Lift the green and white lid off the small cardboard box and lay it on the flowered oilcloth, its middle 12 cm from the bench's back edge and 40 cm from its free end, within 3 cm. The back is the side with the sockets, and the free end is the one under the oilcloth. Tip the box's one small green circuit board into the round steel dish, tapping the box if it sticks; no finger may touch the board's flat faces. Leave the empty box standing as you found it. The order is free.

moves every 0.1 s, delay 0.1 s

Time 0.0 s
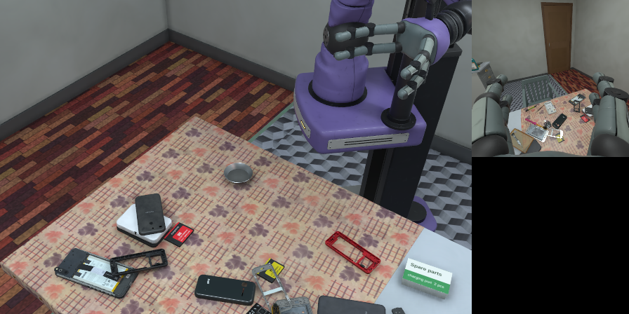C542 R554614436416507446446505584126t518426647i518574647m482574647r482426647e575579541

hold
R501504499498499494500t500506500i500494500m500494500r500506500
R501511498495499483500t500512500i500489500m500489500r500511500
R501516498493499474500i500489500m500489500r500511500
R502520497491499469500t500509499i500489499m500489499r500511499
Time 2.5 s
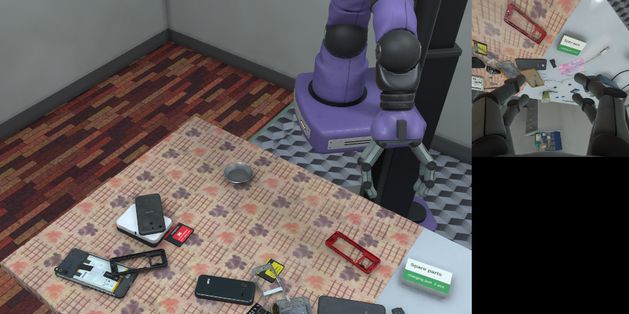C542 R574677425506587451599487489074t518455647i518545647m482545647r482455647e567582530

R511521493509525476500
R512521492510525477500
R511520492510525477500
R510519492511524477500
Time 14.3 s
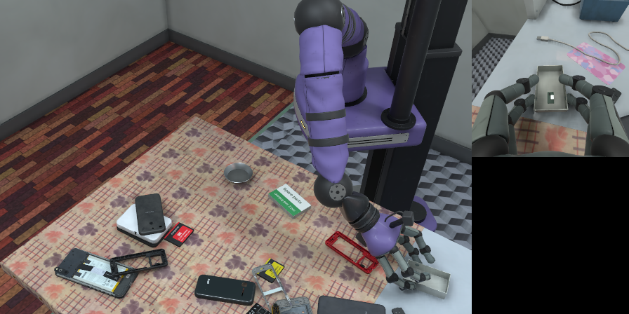C542 R592722412573559466457500410030t518475645i518521644m482532646r482468646e540620487

R497482503m500495500r500505500
R495482504
R496488503m500494500r500506500
Rm500493499
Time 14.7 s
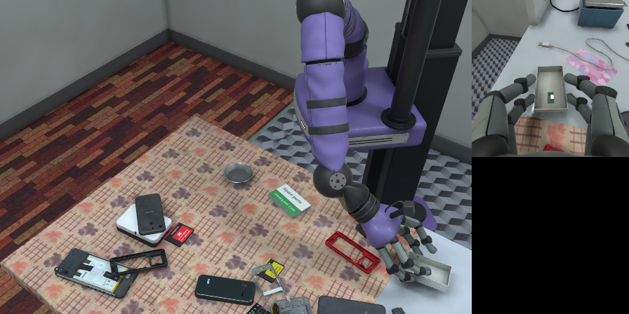C542 R591715414573559465457500410042t518471647i518529646m482533647r482468647e540615490

Rr500507499
Rm500492499r500508499
R499499502501500500500
R491497511505505498500m500491498r500509498
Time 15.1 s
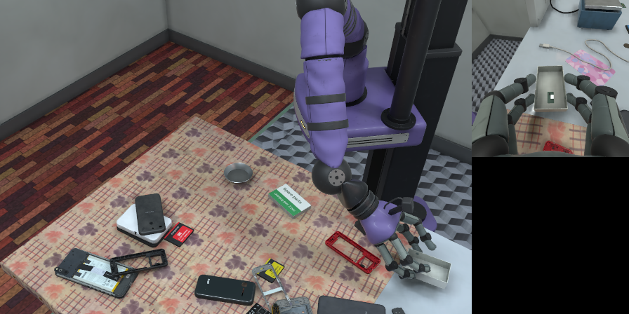C542 R591714414573559466457500410042t518471647i518529646m482532647r482468647e540614491

R482494522509510496500
R473492531513514495500m500490498r500510498
R470491535516516494500m500490498
R468490536517517494500e499477526
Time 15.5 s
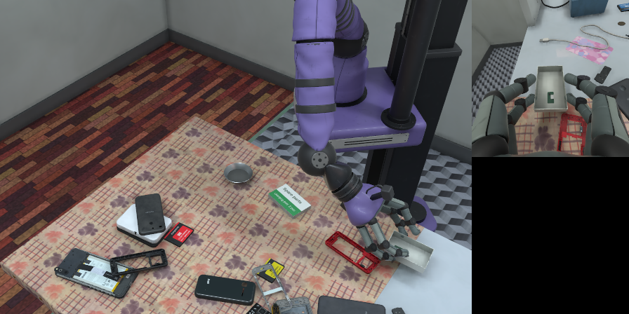C542 R582711424570561463443517419042t518471647i518529646m482532647r482468647e538609497

R468490537517517493500m500489498r500511498e501478526
R469490536516517493500m500489497
R468491534516518493500m500488497r500512497
R468492534516518492500
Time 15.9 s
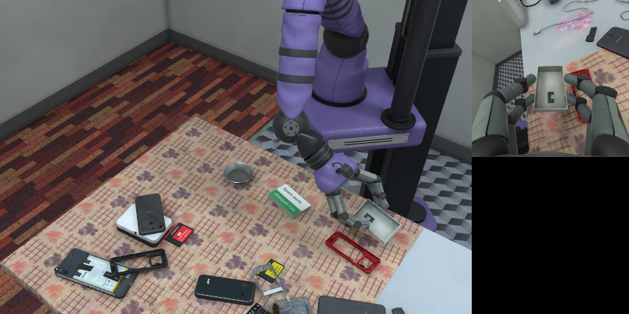C542 R567707441566563460428541445042t518471647i518529646m482532647r482468647e537599509

R467492533516517492500m500488497r500513497
R467493532516517492500m500487497
R467494531515518492500r500513497
R467494530515518492500r500514497
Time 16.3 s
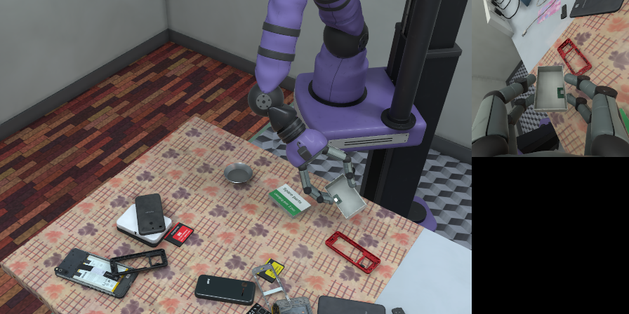C542 R553704455563565457423560478042t518471647i518529646m482531647r482468647e537593519

R466494530515518492500m500486497
R465494530515518492500
R465494529515518491500r500515497
R465496528514519491500m500485496r500515496
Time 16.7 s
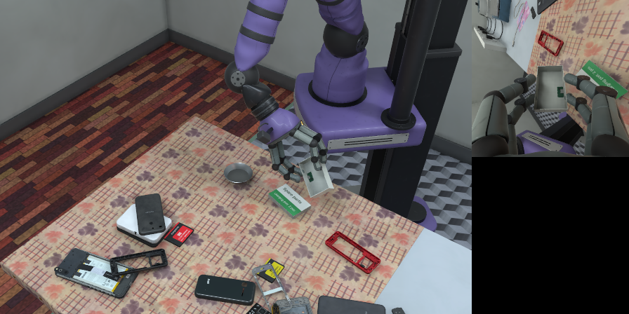C542 R537701469559567454431571514042t518471647i518529646m482531647r482468647e536590527

R464498528514519491500r500516496
R463500527514518491500m500484496
R463502526513518491500r500516496
R463504526513519491500r500517496e487506500
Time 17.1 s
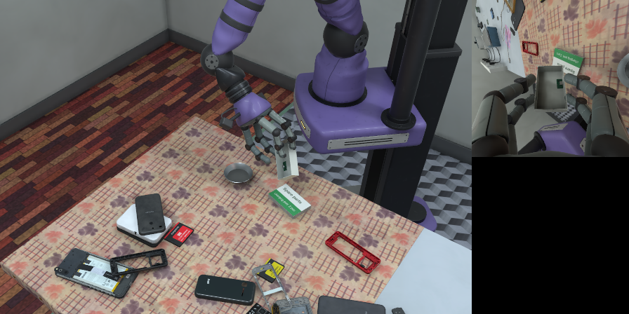C542 R521701481555569452450573547042t518471647i518529646m482531647r482469647e532590531

R465506524512518492500m500483497
R471506520510514493500m500483496
R478504515507511495500r500518495
R488502508504506497500m500482496
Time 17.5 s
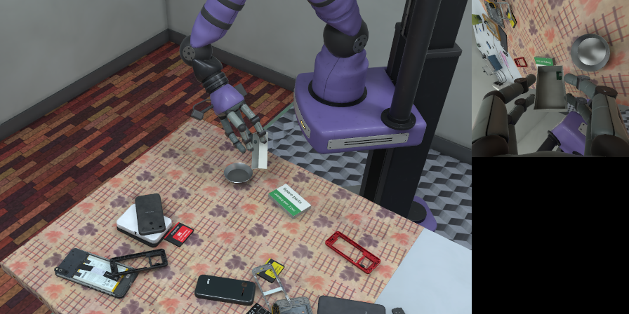C542 R507703491551570450473568569042t518471647i518529646m482531647r482469647e526593531

R497501502
hold
Rm500481495r500519495
R500500500500501500500
R498501500501504496500m500480495
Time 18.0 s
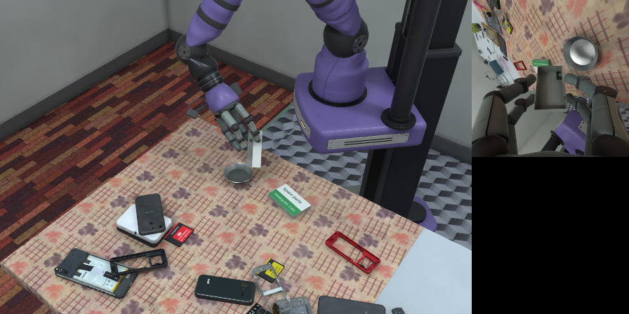C542 R505703492551570450477567571042t518471647i518529646m482532647r482469647e524594531

R496503500502507492500
R495506500503509489500
R495508500503509487500m500479495r500520495
R495510501503509487500
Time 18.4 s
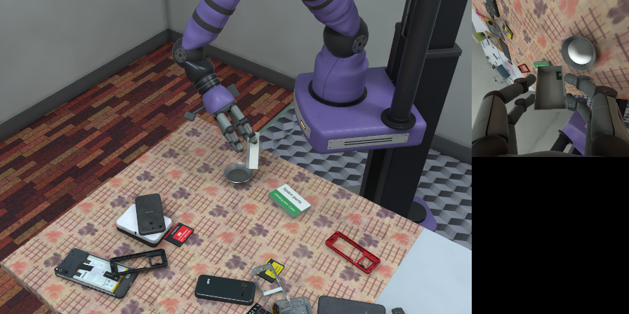C542 R503705492553567447491566574042t518471647i518529646m482531647r482469647e520597531

R494509501504509487500
R494506500504509487500m500478495r500521495
R494504499504508488500m500478494
R496503500503507490500
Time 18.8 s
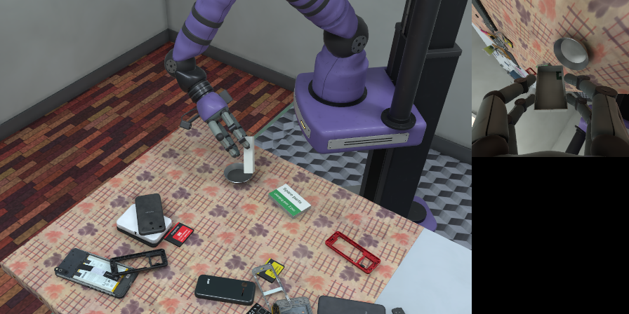C542 R501708492558558443514561578042t518471647i518529646m482531647r482469647e512604529

R496501500503506491500m500478494
R496501500503505491500m500477494r500522495
R497501499502505492500r500522494
R497502500502504493500r500523494
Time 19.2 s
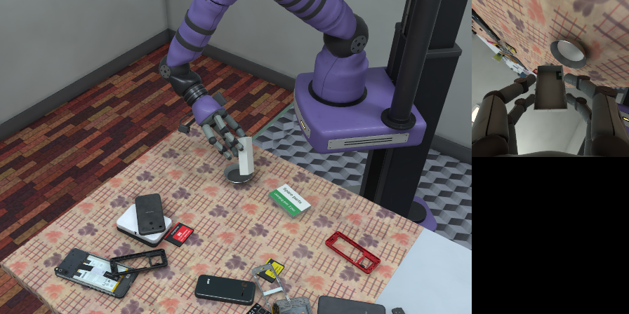C542 R499709492561552440531554578042t518471647i518529646m482531647r482469647e508608528

R497501500502504493500
R496501500503504492500m500477493
R497501500502503493500m500476493
R498501500501502496500r500524493
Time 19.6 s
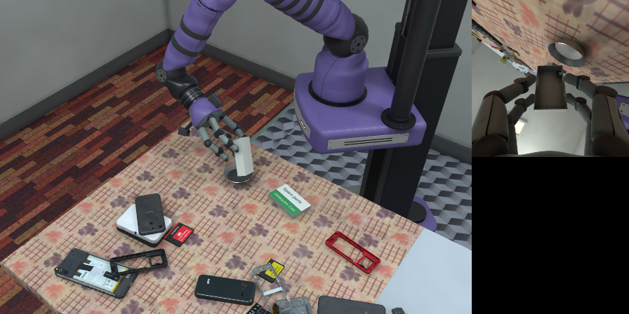C542 R498710492563547438542547578042t518471647i518529646m482531647r482469647e505611528

hold
hold
Rr500525493
hold
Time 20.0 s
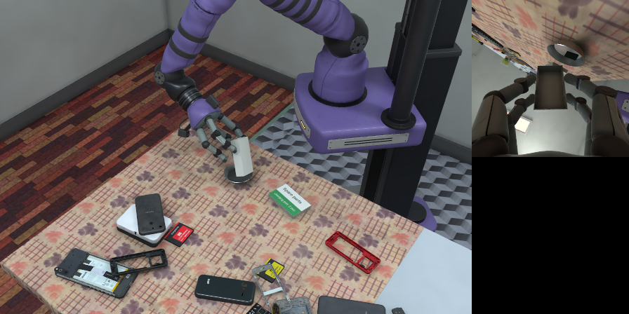C542 R497710492563545437545545578042t518471647i518529646m482531647r482469647e504613528

Rm500475492
R502499498499499501500r500526492
R510497490496496505500
R520495480492492509500e513491490
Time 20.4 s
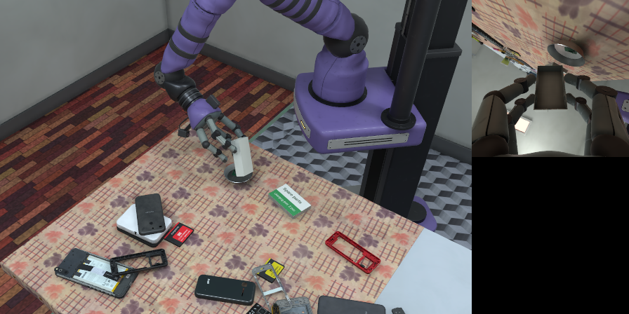C542 R497710491563545437544545578042t518471647i518529646m482531647r482469647e504612528

R529493472487487514500
R534493466482483518500m500474492r500527492
R537493464480481520500
R537494464479480521500
